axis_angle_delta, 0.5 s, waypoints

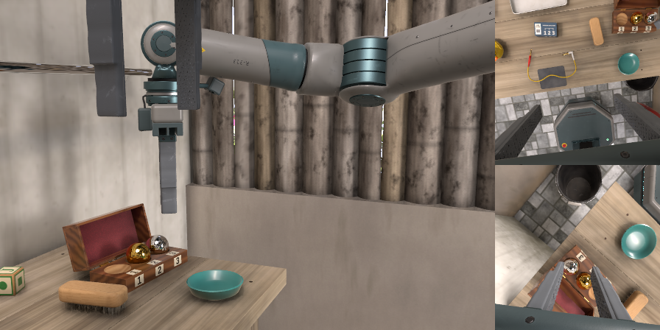R 746 -307 110, 1 0 -100, -54 84 0, 48. L 584 -20 290, 0 0 -100, 0 -100 0, 128. Camera 313 408 303, 37 -92 -16, -93 -37 -1

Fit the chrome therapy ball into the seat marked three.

right position: -6.3 0.7 3.5; rotation: 0.10 0.99 0.08 0.5
left position: 0.0 0.0 0.0; rotation: -0.27 -0.96 0.05 0.1
